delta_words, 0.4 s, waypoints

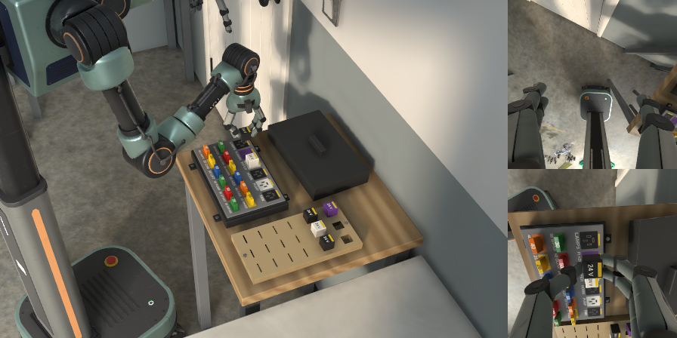R -15 1160 1295, 4 100 2, 93 -5 37, 21, tips 0 -19 144, 12 19 146, -12 18 146. L -117 1048 1676, 0 100 0, 68 0 -73, 126, tips 0 75 145, 12 -74 147, -12 -74 147. Base. Camera 1243, 1 71 70, 100 -1 0

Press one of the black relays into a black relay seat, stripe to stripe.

R left 21 down 23 away 22 tipright 1 close 15t500540474i500466483m500465481 L right 0 tipaway 0 B500500500
